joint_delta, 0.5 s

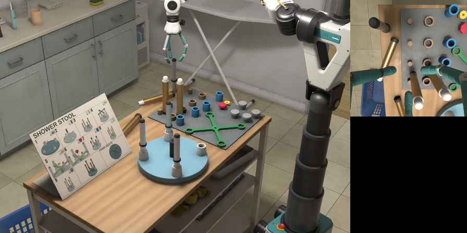R joints 60 117 -89 75 -68 69 64, 162 -773 270, 1 3 -100, 34 94 3, 52, tips 0 -33 199, 28 16 200, -28 16 200. Torso joints 541. Base. Camera 1700 924 1383, -57 -62 -54, -74 67 0

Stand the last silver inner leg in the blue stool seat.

R566485380308560504305500t500500500i500500500m500501500 B500500500
